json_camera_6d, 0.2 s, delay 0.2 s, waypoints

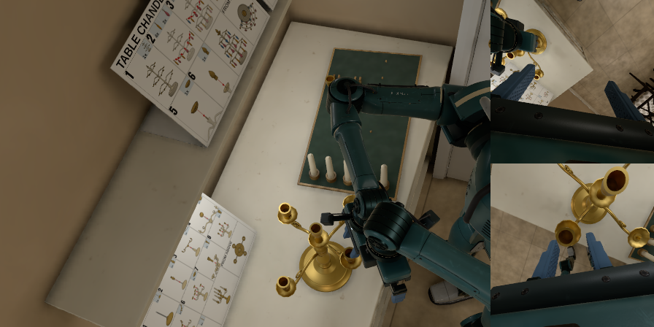R 262 198 1355, -5 54 84, -22 -83 51, 43. L 268 198 1048, 21 48 85, 22 83 -52, 110. Base. Camera 1626, -21 -48 -85
{"right": {"position": [0.262, 0.198, 1.355], "rotation": [-0.974, 0.165, -0.158, -0.223, -0.828, 0.515], "gripper": 0.043}, "left": {"position": [0.268, 0.198, 1.048], "rotation": [0.954, -0.292, -0.067, 0.217, 0.828, -0.516], "gripper": 0.110}, "base": [0.000, 0.000, 0.000]}

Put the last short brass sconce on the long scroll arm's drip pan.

{"right": {"position": [0.257, 0.110, 1.398], "rotation": [-0.976, 0.153, -0.154, -0.211, -0.827, 0.522], "gripper": 0.048}, "left": {"position": [0.267, 0.198, 1.048], "rotation": [0.954, -0.292, -0.067, 0.217, 0.828, -0.517], "gripper": 0.110}, "base": [-0.001, 0.000, -0.001]}
